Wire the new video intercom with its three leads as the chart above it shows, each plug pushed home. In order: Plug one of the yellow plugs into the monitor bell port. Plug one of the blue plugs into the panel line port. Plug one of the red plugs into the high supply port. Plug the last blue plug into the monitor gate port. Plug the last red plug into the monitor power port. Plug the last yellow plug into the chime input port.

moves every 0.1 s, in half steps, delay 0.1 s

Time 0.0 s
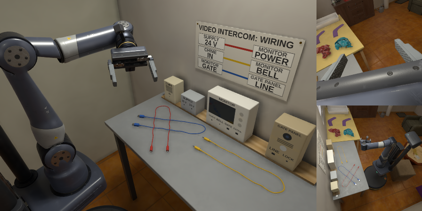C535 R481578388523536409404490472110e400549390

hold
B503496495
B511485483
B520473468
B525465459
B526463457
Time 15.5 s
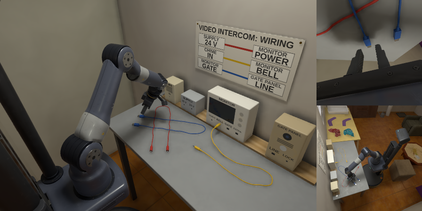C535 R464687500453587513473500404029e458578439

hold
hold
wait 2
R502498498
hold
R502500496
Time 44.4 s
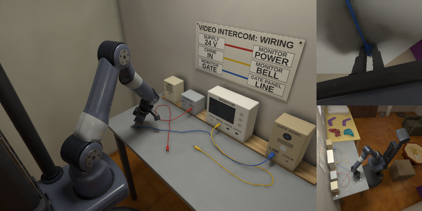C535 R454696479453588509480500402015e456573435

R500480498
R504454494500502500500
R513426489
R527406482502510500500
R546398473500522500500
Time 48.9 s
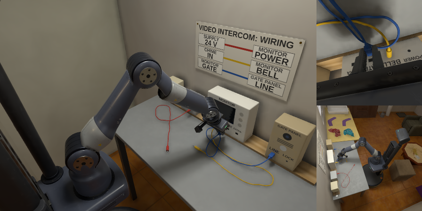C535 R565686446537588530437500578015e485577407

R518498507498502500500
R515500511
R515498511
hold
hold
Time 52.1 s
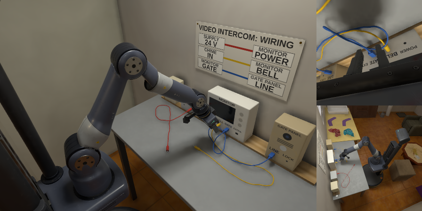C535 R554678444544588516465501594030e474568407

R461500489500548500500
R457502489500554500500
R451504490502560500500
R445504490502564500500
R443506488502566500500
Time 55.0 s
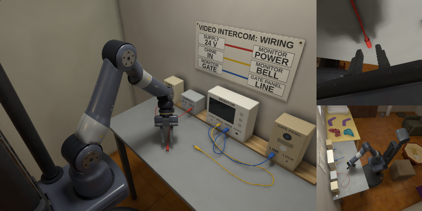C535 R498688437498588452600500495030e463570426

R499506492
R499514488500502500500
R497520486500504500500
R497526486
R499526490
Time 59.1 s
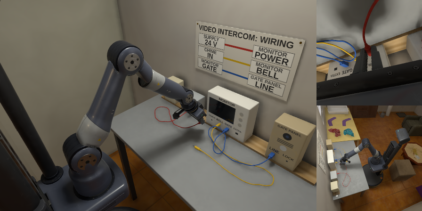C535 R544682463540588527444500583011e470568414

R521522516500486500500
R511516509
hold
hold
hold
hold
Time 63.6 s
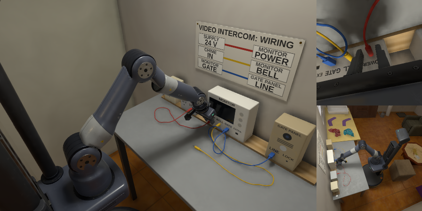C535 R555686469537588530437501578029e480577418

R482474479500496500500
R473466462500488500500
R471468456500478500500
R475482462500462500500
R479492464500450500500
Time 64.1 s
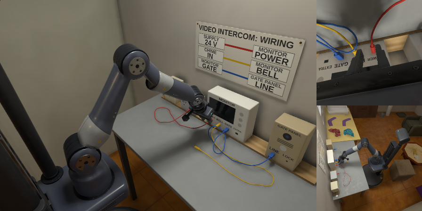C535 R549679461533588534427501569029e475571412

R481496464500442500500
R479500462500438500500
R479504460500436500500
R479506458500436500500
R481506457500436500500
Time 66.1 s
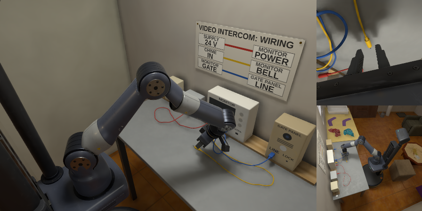C535 R536688430466588535429500430029e492581397

R491516509
R489522511500502500500
R489526509
R494526506500502500500
R496522502
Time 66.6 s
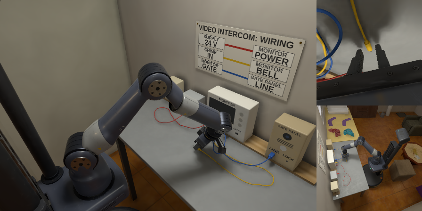C535 R533694432466587535428500431029e493583399

R498514500
hold
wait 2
R498498500500500500471
hold
hold
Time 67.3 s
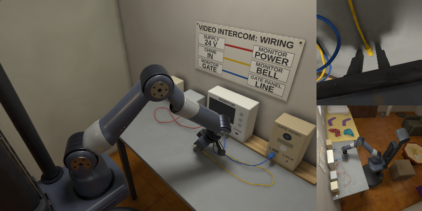C535 R533696433466587535428500431029e494585399

hold
hold
hold
R498492498
R498480498
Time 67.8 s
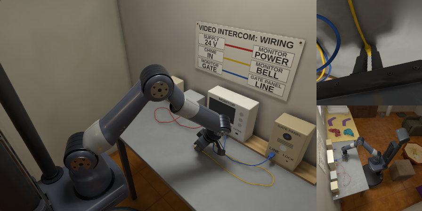C535 R533696433466587535428500431011e494585399

R495460508500502500500
R488438521500504500500
R475432546500514500500
R462442575500532500500
R453460599500546500500
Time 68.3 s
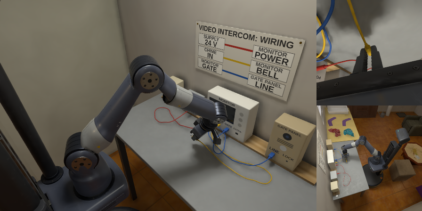C535 R530683440470588537422500438011e487577400

R450478609502554500500
R450490609502558500500
R450494609502560500500
R450494607502560500500
R450496605502560500500
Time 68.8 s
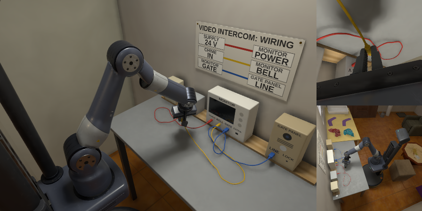C535 R516679470493588547401500486011e471567410

R453496599502558500500
R457496589502552500500
R464496576502544500500
R467496566502538500500
R472496558502534500500
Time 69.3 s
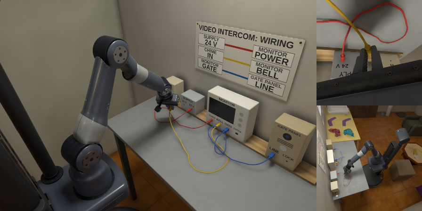C535 R505678495517588545406500534011e458565422

R474496552500532500500
R474498550500532500500
R472498552502534500500
R471500562502536500500
R469504574500538502500
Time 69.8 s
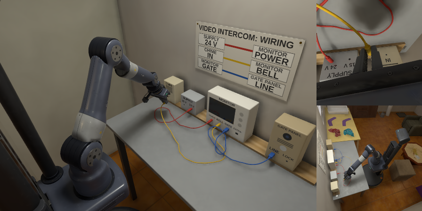C535 R497678510530587538421501561011e451568432

R472514582500534500500
R484526577502524500500
R496532558502512500500
R506526532502504500500
R509516513
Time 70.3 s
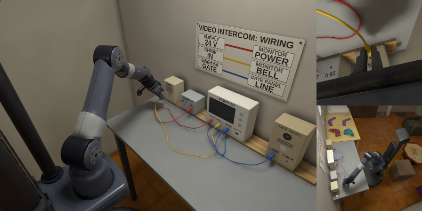C535 R493684530538588530436501577011e447580447

hold
hold
hold
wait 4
R504498494
R508498495
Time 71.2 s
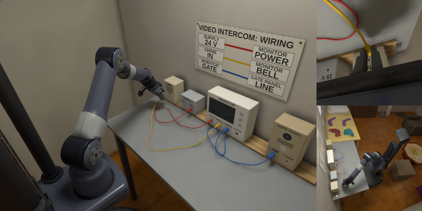C535 R494686531538587531436500577011e448583449

R514498495
R518498495500502502500
R520498497
R520498503
R518498507
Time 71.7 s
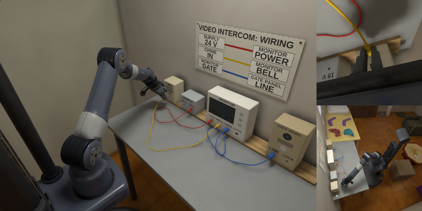C535 R498686530537588530437500578011e450583449

R516498507
R508498503
hold
R504498498
hold
R504498498
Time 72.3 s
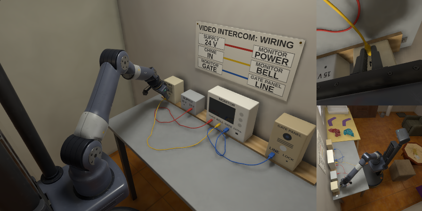C535 R501686532537588530437500577011e452585450

R510496503
R516496507
R517496509500500498500
R519498509
R516498507
hold
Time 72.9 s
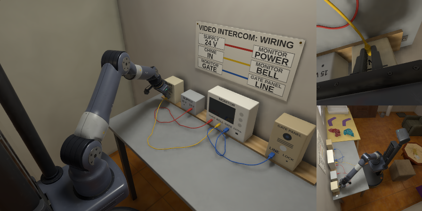C535 R503686534536588529437500577011e453587451

R504498498
R498498494
R499498492
hold
hold
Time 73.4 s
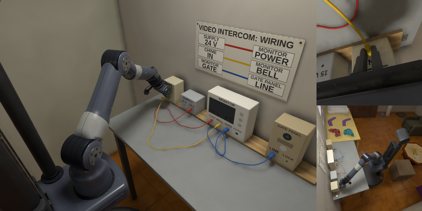C535 R503686533537588531436500577011e452586451

hold
hold
R500498498500500500500
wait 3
R498498496500500500527
hold
hold
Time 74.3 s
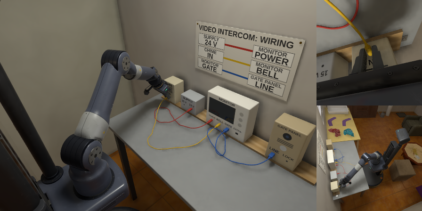C535 R502686533537588531436500577019e452586451

hold
hold
hold
R498494496
R495488492500502500500
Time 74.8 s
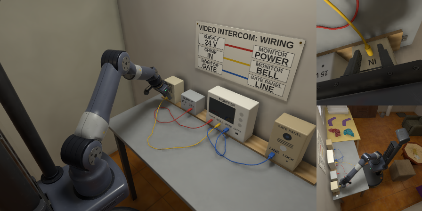C535 R502686533537588531436500577038e452586451

R487478485
R478466478
R470454472
R458442465
R451438456
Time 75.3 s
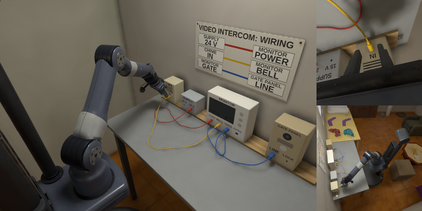C535 R497677528537588531437500578038e449580446

R447440454
R449446456
R457454461
R466466469
R478478478
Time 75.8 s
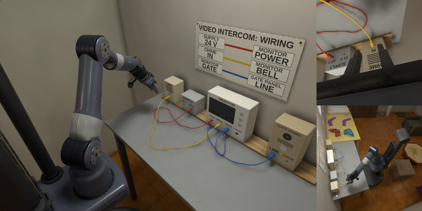C535 R483663518537587531437500578038e440566433

R487486487
hold
hold
hold
hold
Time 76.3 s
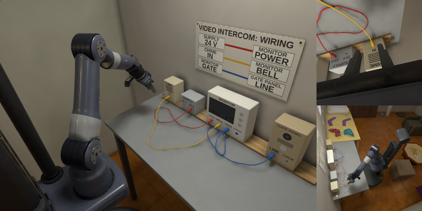C535 R481661516537588530437500578038e438563429

hold
hold
hold
hold
hold
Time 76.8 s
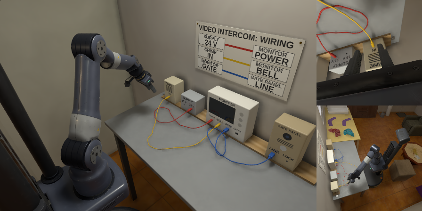C535 R481661516537588530437500578038e438563429

done
